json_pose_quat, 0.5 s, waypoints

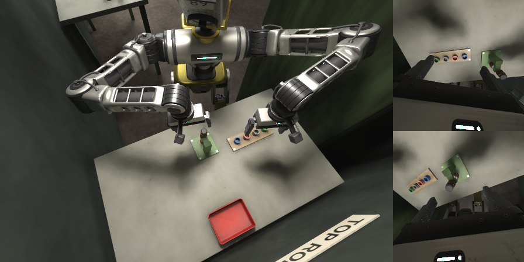R 353 -70 206, -10 20 -98, 3 -98 -20, 110. L 399 175 225, 0 0 -100, 0 -100 0, 110. Base. Camera 645 -80 793, -42 3 -91, 8 100 0
{"right": {"position": [0.353, -0.070, 0.206], "rotation": [0.100, -0.994, -0.018, 0.047], "gripper": 0.110}, "left": {"position": [0.399, 0.175, 0.225], "rotation": [0.000, 1.000, 0.001, 0.000], "gripper": 0.110}, "base": [0.000, 0.000, 0.000]}

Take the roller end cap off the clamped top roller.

{"right": {"position": [0.346, -0.026, 0.192], "rotation": [0.001, -1.000, 0.000, 0.001]}}
